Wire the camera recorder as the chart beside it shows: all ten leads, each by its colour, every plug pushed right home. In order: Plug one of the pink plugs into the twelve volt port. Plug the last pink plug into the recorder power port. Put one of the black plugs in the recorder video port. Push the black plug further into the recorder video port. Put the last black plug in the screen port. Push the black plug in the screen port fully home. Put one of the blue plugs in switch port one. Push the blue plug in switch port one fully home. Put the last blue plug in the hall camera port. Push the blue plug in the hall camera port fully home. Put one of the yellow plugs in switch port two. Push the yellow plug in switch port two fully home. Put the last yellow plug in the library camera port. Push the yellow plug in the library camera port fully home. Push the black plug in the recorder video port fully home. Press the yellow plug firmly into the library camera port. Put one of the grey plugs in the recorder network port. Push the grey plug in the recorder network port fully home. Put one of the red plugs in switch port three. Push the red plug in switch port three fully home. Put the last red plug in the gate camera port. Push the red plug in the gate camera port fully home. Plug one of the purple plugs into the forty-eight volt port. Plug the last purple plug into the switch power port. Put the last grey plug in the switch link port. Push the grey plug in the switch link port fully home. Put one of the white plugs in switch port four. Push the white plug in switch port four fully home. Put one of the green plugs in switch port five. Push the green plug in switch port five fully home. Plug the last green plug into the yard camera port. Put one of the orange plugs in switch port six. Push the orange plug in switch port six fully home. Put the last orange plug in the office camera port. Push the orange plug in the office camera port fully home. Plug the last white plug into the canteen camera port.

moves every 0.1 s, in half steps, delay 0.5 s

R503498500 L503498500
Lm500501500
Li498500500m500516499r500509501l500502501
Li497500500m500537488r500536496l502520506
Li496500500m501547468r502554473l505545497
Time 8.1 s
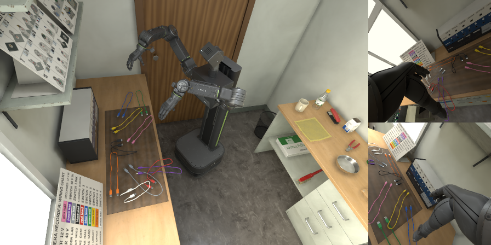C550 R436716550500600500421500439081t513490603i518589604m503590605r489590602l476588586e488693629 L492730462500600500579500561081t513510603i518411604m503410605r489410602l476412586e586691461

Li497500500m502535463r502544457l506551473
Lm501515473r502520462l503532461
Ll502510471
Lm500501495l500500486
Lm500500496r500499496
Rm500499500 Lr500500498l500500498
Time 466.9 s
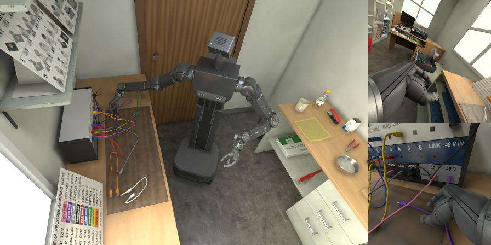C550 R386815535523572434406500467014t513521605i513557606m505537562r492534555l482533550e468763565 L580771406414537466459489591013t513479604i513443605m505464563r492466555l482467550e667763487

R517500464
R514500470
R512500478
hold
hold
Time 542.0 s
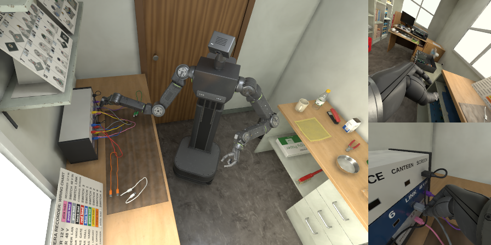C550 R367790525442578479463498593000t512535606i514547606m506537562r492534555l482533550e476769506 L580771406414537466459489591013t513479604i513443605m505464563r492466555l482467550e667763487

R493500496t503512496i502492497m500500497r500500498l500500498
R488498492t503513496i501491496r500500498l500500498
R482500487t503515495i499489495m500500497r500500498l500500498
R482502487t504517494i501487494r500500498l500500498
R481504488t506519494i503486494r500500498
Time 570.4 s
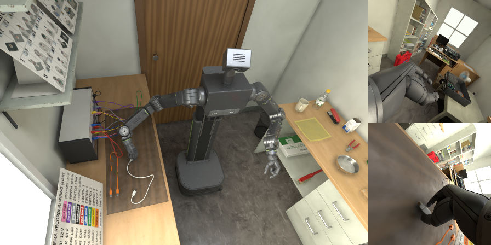C550 R436816434479591465586500448012t513523605i513556605m505537562r492533555l482533551e474757508 L643771390438537431423489563013t513479604i513443605m505464563r492466555l482467550e684763502

hold
hold
R501488501
R501478501500498500500t500502500i500498500
R503470503501490501500t500505499l500500499e482474508
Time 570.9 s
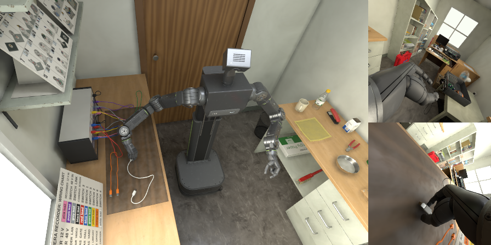C550 R435817434479591465586500448012t513523605i513557605m505537562r492533555l482533551e474757508 L643771390438537431423489563013t513479604i513443605m505464563r492466555l482467550e684763502

R506470503501480501500t501510497i501493498m500500499r500501499l500500498e472464504
R510478501501478501500t500502500i500499500m500500501r500501500l500500499e473468500
R514490499500480500500t500505499i500495499m500500499e484482497
R513502498t501508498i501492498m500500497r500500498l500500498
R508508500t500498500i500501500m499500500r500500501l500500501
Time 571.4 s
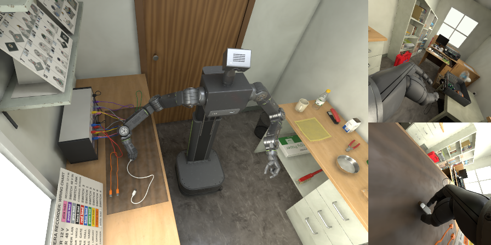C550 R435816434479591465586500448011t513523605i513556605m505537562r492533555l482533551e474757508 L643771390438537431423489563013t513479604i513443605m505464563r492466555l482467550e684763502

R504510501t499493501i499504501m500500501r500500501
R501512501m500500502
R497512503
R492510503
R490510505
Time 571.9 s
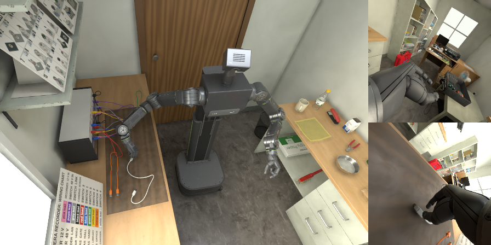C550 R437812434483591463591501459000t514534603i514547603m506537560r492534554l482533548e470752508 L643771390438537431423489563013t513479604i513443605m505464563r492466555l482467550e684763502

R489508503
R490508505e491496492
R492508503e490492493
R493508505e487486496
R494506503e489488498
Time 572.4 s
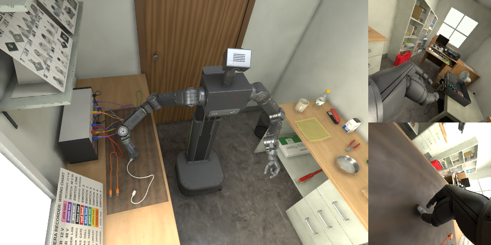C550 R437815434483591463592500460007t512525604i513553605m505537562r492534556l482533550e470753507 L643771390438537431423489563013t513479604i513443605m505464563r492466555l482467550e684763502

Rt501505499i501496499r500500499l501500499e491490498
R499500501500500500500t501509498i501492498m500500497r500500497l501500498
Rt501509498i501492498
Rt501508498i501492498l500500498
Rt501506498i501494498m500500497r500500498l500500498
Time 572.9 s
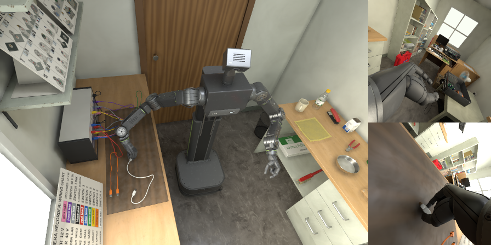C550 R435817434484591463592500460008t512525604i513553605m505537562r492534556l482533550e468751506 L643771390438537431423489563013t513479604i513443605m505464563r492466555l482467550e684763502

Rt500503499i500496499r500500498
Rt500502500i500498500m500500497r500500498l500500498
Rt500501500i500499500r500501498l500501499
Rt500500501m500499500r500501499
Ri500500499m500500502r500500501l500500501
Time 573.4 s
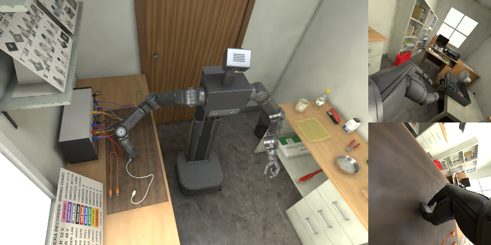C550 R434817434484591463592500460002t513529604i513550605m505537559r492534553l482533548e468751506 L643771390438537431423489563013t513479604i513443605m505464563r492466555l482467550e684763502

Rt500499500
Rt500502499i500499500m500500502r500500502l500500502
Rt500501500m500499500r500500501l500500501
R501494501t500500501i500499500m500500499r500500499l500500499
R501486501t500499501i500501500
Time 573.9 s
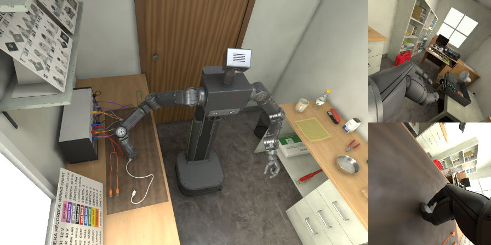C550 R434817434484591463592500460004t513528604i513551605m506537556r492535550l482534546e468751506 L643771390438537431423489563013t513479604i513443605m505464563r492466555l482467550e684763502

R501476501t500498500i500502500
R504472498t500497499i500503500
R512476495
R518486492m500500502r500500502l500500501
R519496493m500499503
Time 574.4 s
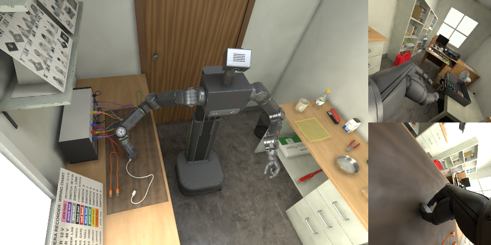C550 R434817434484591463592500460004t512527605i513551605m506536558r492534552l482533547e468751506 L643771390438537431423489563013t513479604i513443605m505464563r492466555l482467550e684763502

R515504495r500499502
R510510498i499501500m500500502r500500502l500500501
R504512498m500500502r500500503l501499503
hold
hold
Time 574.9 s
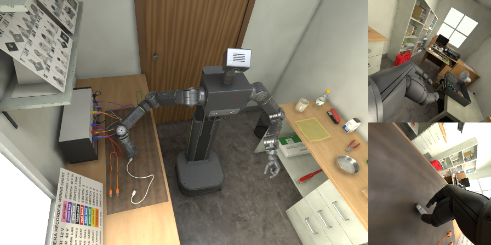C550 R436813434483591463592500460009t512524604i513554605m506537558r492534552l482533546e468749508 L643771390438537431423489563013t513479604i513443605m505464563r492466555l482467550e684763502

hold
hold
hold
hold
Rt501500501
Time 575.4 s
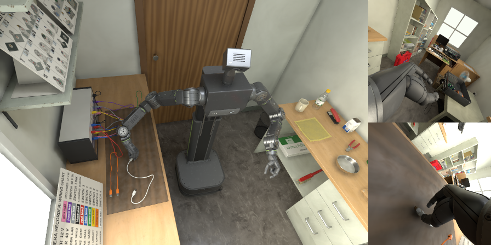C550 R438814433484591463592500460009t512524604i513555605m506536561r492534555l482532549e468750508 L643771390438537431423489563013t513479604i513443605m505464563r492466555l482467550e684763502

hold
hold
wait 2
R499500501t501501500i500498501
R494500503t501505499i501498500
R496502502t501510497i501492498m500501499r500500498l500501499
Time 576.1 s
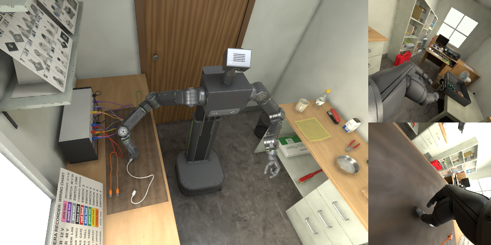C550 R438814433484591463592500460009t512524605i513555605m506536562r492534556l482532550e468750508 L643771390438537431423489563013t513479604i513443605m505464563r492466555l482467550e684763502

R497504500t500501500i500499500m499501501r499500500l500501500
R500504500t500497501
R501504501t500494502m500500501r500500501l500500501
R499506501t501495501
R496506502
R493506502t502498500
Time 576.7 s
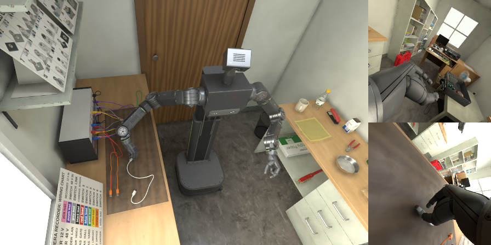C550 R437814433484591463592500460001t512530603i513550604m506536561r492534555l482533549e468750508 L643771390438537431423489563013t513479604i513443605m505464563r492466555l482467550e684763502

hold
R496504502t502502500
R499500501
Rt500502500
hold
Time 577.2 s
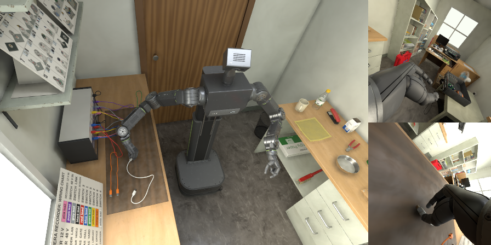C550 R437815434483591463592500460010t511523605i513553606m505537562r492534556l482533550e468750507 L643771390438537431423489563013t513479604i513443605m505464563r492466555l482467550e684763502

hold
hold
hold
R497500503495500488500
R494502503492500474500e489502471
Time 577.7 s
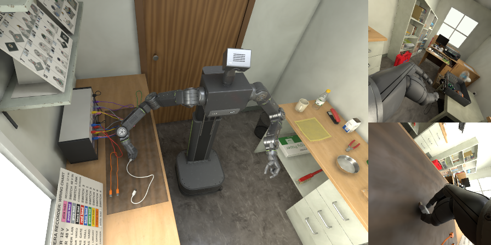C550 R436816434484591463592500460008t513524605i513553606m506537562r492534556l482533550e468751507 L643771390438537431423489563013t513479604i513443605m505464563r492466555l482467550e684763502

R492502503487500464500e481500456
R490502502487500461500t500502500i500499500e477500447
R492502503489500471500e481498456
R496500502492500482500e483494471
R499500501497500492500
Rt500501499i500498499
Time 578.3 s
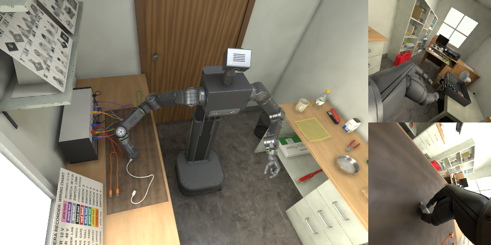C550 R436816434489592461592495460008t513525605i513553606m506537562r492534556l482533550e468751505 L643771390438537431423489563013t513479604i513443605m505464563r492466555l482467550e684763502

hold
R500500500t501503499i501496499
Rt501508498i501492498m500500499r500500499l500500499
R500500500500500503500t501509498i501491498m500500497r500500497l500500498
R503500500505500515500t501507498i501493498e497484521
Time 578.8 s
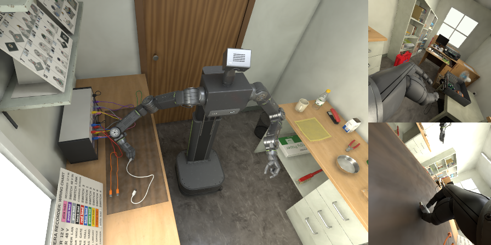C550 R435816434506589455589475461006t512526605i513553606m506537562r492534556l482533550e464750498 L643771390438537431423489563013t513479604i513443605m505464563r492466555l482467550e684763502

R506502500510500528500t501504499i501495499m500500497l501500498
R507504501515500537500t501505499m500500497r500500498l500500498
R507504501513500539500t501506499i501493498r500500498
R506502500509500529500t501505499i501495499m500500498l500501498
Rr500501499
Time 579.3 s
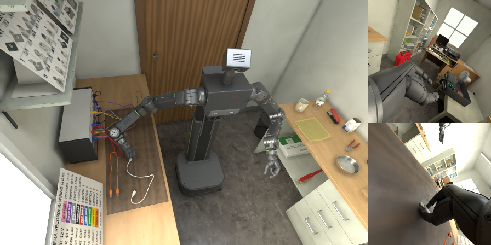C550 R435816434506589455589475461004t512528604i513551605m506537561r492534555l482533549e464750497 L643771390438537431423489563013t513479604i513443605m505464563r492466555l482467550e684763502

hold
Ri500496499
R500500500
hold
hold
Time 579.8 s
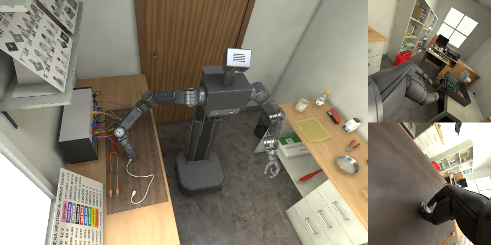C550 R435817434485592463592498460004t512528604i513551605m506537557r492534551l482534546e464744506 L643771390438537431423489563013t513479604i513443605m505464563r492466555l482467550e684763502

R501500499504508498500
R504500496510516495500e506508503
R507500493518526492500e507512501
R508498491522534488500e510518498
R509498490525538485500e508516497
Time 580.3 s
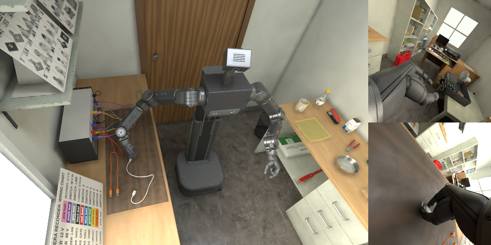C550 R435817434484591463592500460004t512528604i513551606m506537556r492535551l482534545e464744506 L643771390438537431423489563013t513479604i513443605m505464563r492466555l482467550e684763502

R509498490525540482500
R509498490523540480500
R508500491523540480500
R508500491522540479500
R508500491520540478500
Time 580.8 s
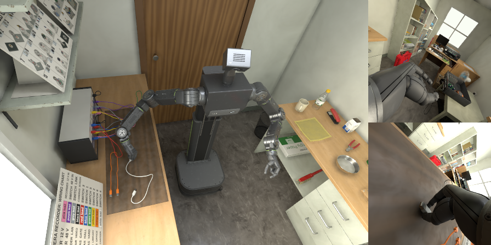C550 R436817433484595474585500448004t513527604i513551605m506537556r492535551l482534545e465746506 L643771390438537431423489563013t513479604i513443605m505464563r492466555l482467550e684763502

R507500490519540476500
R505500491517542475500
R505500491517542475500
R507500493516540474500
R507500493514540472500
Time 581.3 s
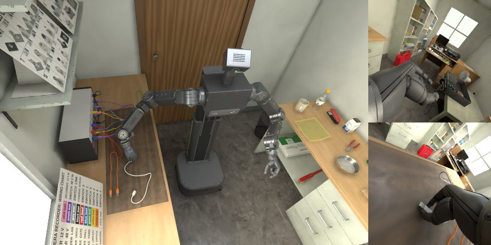C550 R437817432492599492569500428004t513527604i513550605m506537556r492535551l482534545e464746505 L643771390438537431423489563013t513479604i513443605m505464563r492466555l482467550e684763502

R505500494511540472500
R505500494510540471500e500502494
R504500496507540471500e500504497
R504500496506540470500
R506502497506542470500
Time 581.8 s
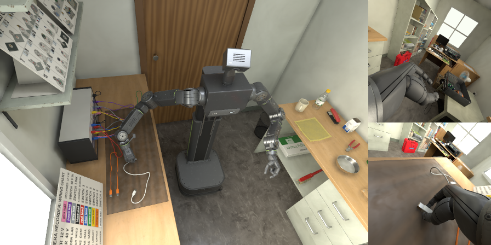C550 R439817430510599505544500410004t513527604i513551605m506537556r492535551l482534545e463746502 L643771390438537431423489563013t513479604i513443605m505464563r492466555l482467550e684763502

R506502497503542470500
R507502498501542469500
R507502498498540469500
R507502498498540469500t500506498i501494498
R507504498497540470500t500507498r499500499
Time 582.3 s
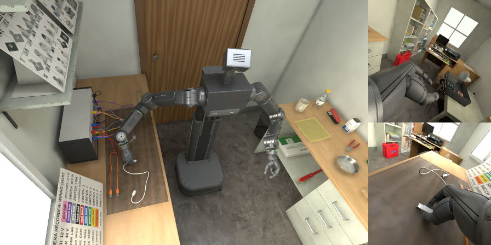C550 R440817429530595506520500402004t513528604i513551606m506537556r492535551l482534545e463746501 L643771390438537431423489563013t513479604i513443605m505464563r492466555l482467550e684763502

R507504498494540471500i501493498m500500499l500500499
R507504498494536473500i501494498r500501498
R506504500493532478500t501507498i501493498
R504502501495522485500t501508498i501492497m500501498
Rr500501499l500501499
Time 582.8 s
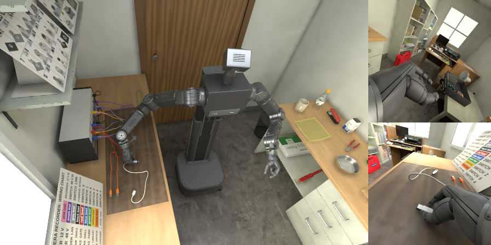C550 R442817428551586494488500401003t512528604i513551605m506537556r492535551l482534545e466750503 L643771390438537431423489563013t513479604i513443605m505464563r492466555l482467550e684763502

Rr500501498
Rm500500499l500501499
hold
hold
hold
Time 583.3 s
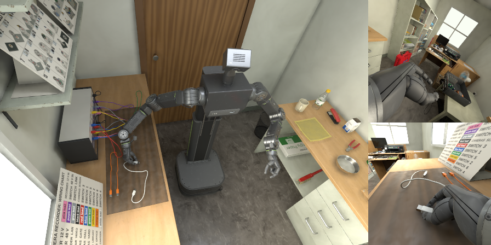C550 R443817427562576478467500406003t512528604i513551605m506538555r492536549l482534544e470754506 L643771390438537431423489563013t513479604i513443605m505464563r492466555l482467550e684763502

hold
hold
hold
hold
hold
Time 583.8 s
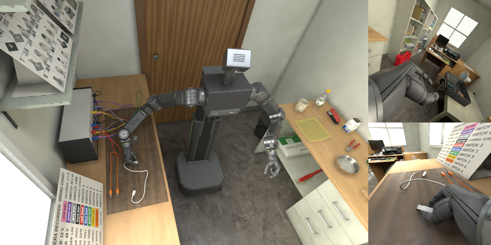C550 R443817427562575478466500406003t512529604i513551605m506538553r492536547l482535543e470754506 L643771390438537431423489563013t513479604i513443605m505464563r492466555l482467550e684763502

hold
hold
hold
hold
hold
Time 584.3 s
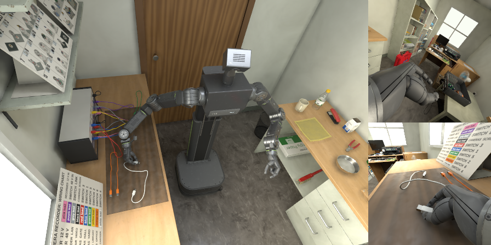C550 R443817427562575478466500406003t512529604i513551605m506538553r492536547l482535543e470754506 L643771390438537431423489563013t513479604i513443605m505464563r492466555l482467550e684763502

hold
hold
hold
hold
hold
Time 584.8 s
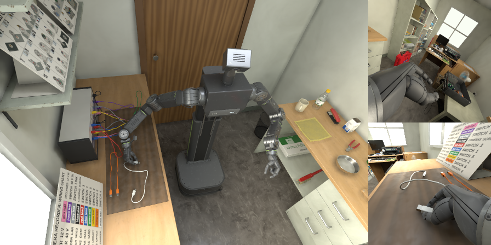C550 R443817427562575478466500406003t512529604i513551605m506538553r492536547l482535543e470754506 L643771390438537431423489563013t513479604i513443605m505464563r492466555l482467550e684763502

hold
hold
hold
hold
hold
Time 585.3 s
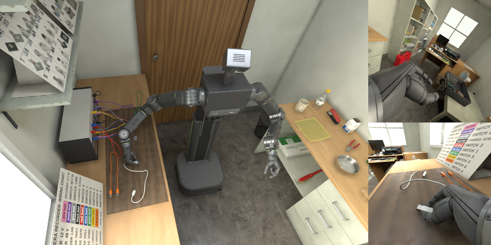C550 R443817427562575478466500406003t512529604i513551605m506538553r492536547l482535543e470754506 L643771390438537431423489563013t513479604i513443605m505464563r492466555l482467550e684763502

hold
hold
hold
hold
hold
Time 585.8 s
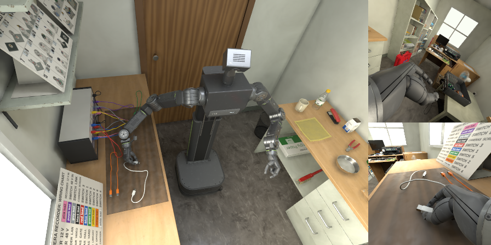C550 R443817427562575478466500406003t512529604i513551605m506538553r492536547l482535543e470754506 L643771390438537431423489563013t513479604i513443605m505464563r492466555l482467550e684763502

hold
hold
hold
hold
hold
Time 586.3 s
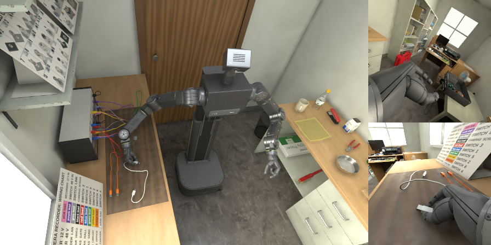C550 R443817427562575478466500406003t512529604i513551605m506538553r492536547l482535543e470754506 L643771390438537431423489563013t513479604i513443605m505464563r492466555l482467550e684763502

hold
hold
hold
hold
hold
